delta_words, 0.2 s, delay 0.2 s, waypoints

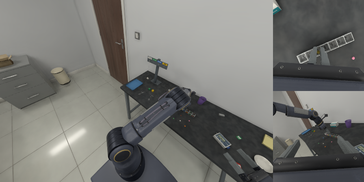R 480 535 96, -23 7 97, 93 31 20, 110. L 441 708 502, 33 94 10, 28 0 -96, 9. Camera 748, 0 71 71, 100 0 0

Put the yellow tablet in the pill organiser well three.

R right 0 tipaway 0 L down 5 tipaway 0 close 1
